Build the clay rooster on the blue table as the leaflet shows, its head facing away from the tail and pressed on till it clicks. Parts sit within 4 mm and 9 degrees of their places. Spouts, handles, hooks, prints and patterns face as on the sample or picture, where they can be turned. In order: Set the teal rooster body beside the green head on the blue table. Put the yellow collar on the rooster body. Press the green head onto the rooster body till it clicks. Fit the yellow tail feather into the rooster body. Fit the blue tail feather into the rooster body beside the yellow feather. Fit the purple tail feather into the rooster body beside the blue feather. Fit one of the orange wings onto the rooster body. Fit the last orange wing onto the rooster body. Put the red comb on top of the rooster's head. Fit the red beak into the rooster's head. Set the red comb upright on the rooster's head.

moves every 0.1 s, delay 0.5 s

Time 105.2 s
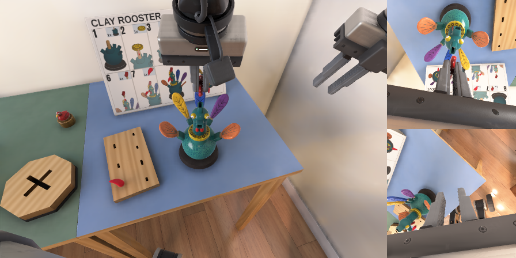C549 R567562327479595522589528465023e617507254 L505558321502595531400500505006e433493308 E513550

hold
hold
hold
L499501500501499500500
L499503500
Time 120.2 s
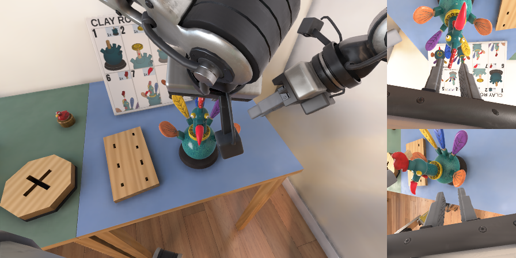C549 R532570316447582520577536553023e617517259 L506558316495579562400491504026e445493309 E513550

L499509507501497506500
L499512509
L498513510
L498510508
L499505505
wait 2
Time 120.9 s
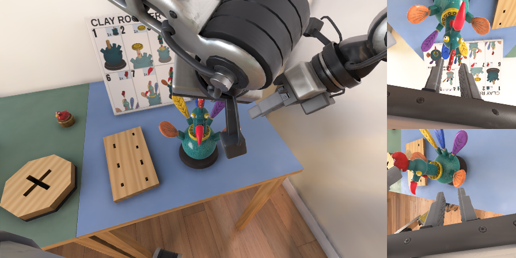C549 R532570316447582520577536553023e616517259 L505561319487577562401484500026e449493310 E513550

L500500500500500500473
hold
hold
hold
hold
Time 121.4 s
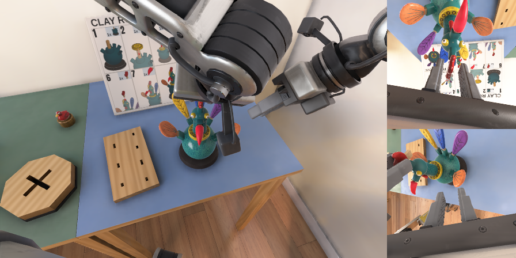C549 R532570316447582520577536553023e617517259 L505565322487577562401484500026e449495310 E513550

hold
L500493500
L500488501
L500489501496500500500
L500493501492500499500
L500496500487500498500
L500498499484499497500
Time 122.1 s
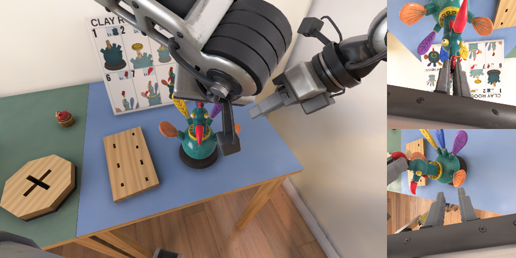C549 R532570316447582520577537553023e617517259 L505565322487577562401484500006e449495311 E513550

L500499498482499497500
L500498498481499497500
L500498498480499496500
L500498498480499496500
L500498499481500497500
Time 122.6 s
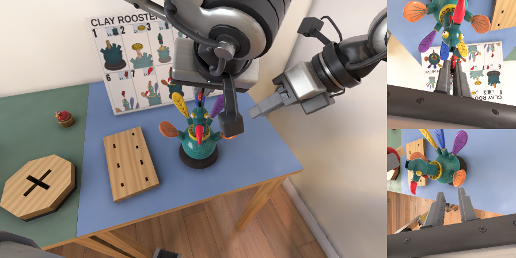C549 R532570316447582520577537553023e617517259 L505560322488584553401485501006e444495310 E513550

L500498499481500497500
L500498499482499497500
L500498499484499498500
L500499500489499499500
L500500500492500499500
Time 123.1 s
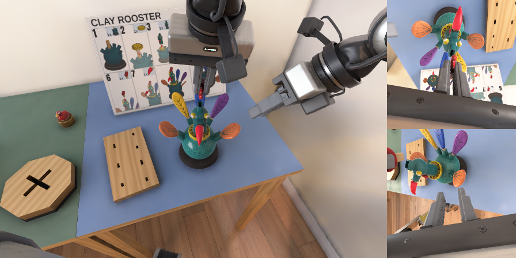C549 R532570316447582520577536553023e617517259 L505559321494598520400493503006e436501312 E513550

L499500499494500499500
L499500500495500499500
L500501500496500499500
L501502499496500500500
L500503499497500500500
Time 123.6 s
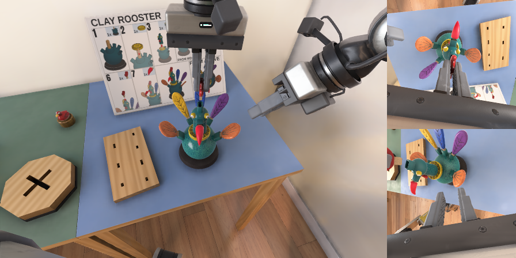C549 R532570316447582520577536553023e616517259 L505558321498599489400498504006e435507314 E513550

L500504500498500500500
L500503500
hold
hold
hold
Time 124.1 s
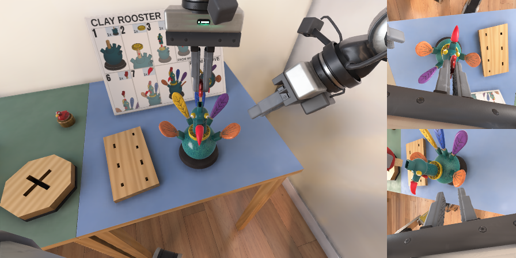C549 R532570316447582520577536553023e617517259 L505559320499598480400500504006e435509315 E513550

L500503501
L500505501501500499500
L499508501
L499509500
L500508500
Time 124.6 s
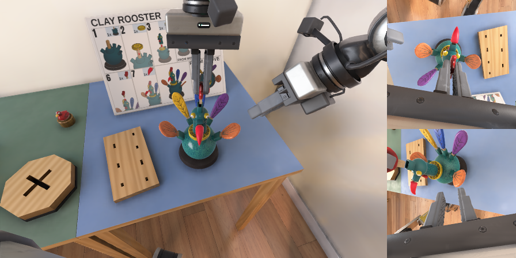C549 R532570316447582520577536553023e617517259 L505560320499598479400500504006e435510315 E513550

L500506500
L500503500
L500501500
hold
hold
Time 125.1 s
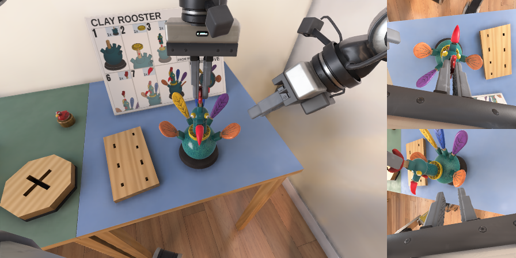C549 R532570316447582520577536553023e617517259 L505563320500598480400501504006e434511316 E513550

R500500500500500500537 L500500500500500500516
hold
hold
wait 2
R504499499 L500494501
R510497497 L499486503e501491498
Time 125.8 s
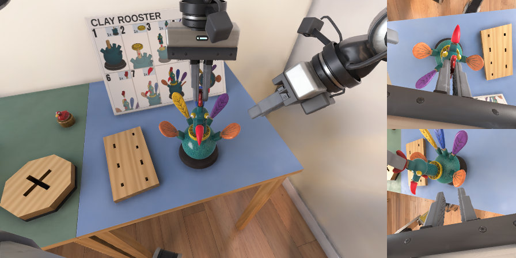C549 R532570316447582520577537553037e617517259 L505564320500598480400501504022e434512316 E513550

R519493495 L493476506e497487496
R526491494 L484469509e490486494
R527491494 L472467511
R523492494 L462468513500500500538
R515495496 L456470514
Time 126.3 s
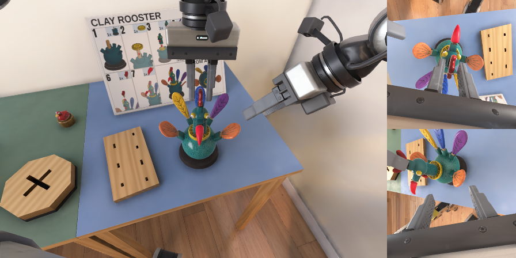C549 R533570315447582520577537552060e618517257 L504563321500598480400501504022e434510315 E513550

R507497498 L455473513e472491486
R503499500 L461478511e477487485
L469484508e483487486
L480490505e490490490
L490495503e495493494
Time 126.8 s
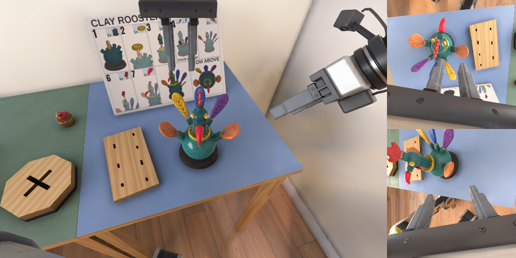C549 R546566312447582520577537553060e623519247 L491547326500598480400501504054e423505311 E513550

L496498502
hold
hold
hold
hold
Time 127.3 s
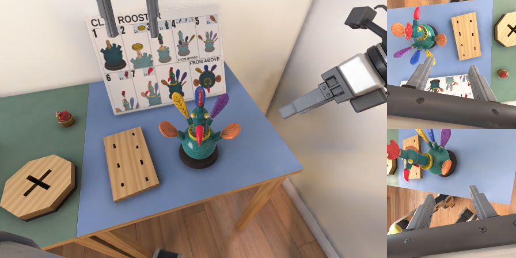C549 R547565312447582520577537553060e623519247 L475537331500598480400501504060e415499305 E513550

hold
hold
hold
hold
hold
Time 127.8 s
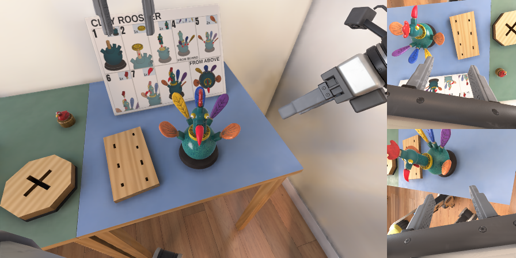C549 R547565312447582520577537553060e623519247 L474537331500598480400501504060e415499304 E513550

hold
hold
hold
hold
hold
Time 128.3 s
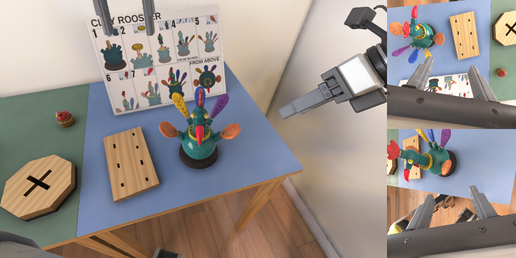C549 R547565312447582520577537553060e623519247 L474537331500598480400501504060e415499304 E513550

done
